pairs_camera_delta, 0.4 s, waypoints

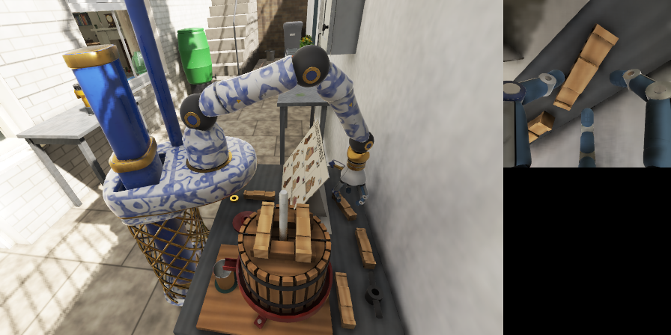R 381 116 887, 8 81 58, 98 -17 11, 62, tips 0 -39 146, 33 20 146, -33 20 146. Base. Camera 701, -8 -81 -58

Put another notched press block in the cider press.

position x=+4 y=+29 z=+23 rotation rx=-0.2 ry=-0.3 rz=+0.4 grip=-1 thumb thumb_x=+0 thumb_y=+0 thumb_z=+0 index index_x=-1 index_y=-1 index_z=+0 middle middle_x=+1 middle_y=+0 middle_z=+0 | base forward=+0 left=+0 turn_left=+0.0
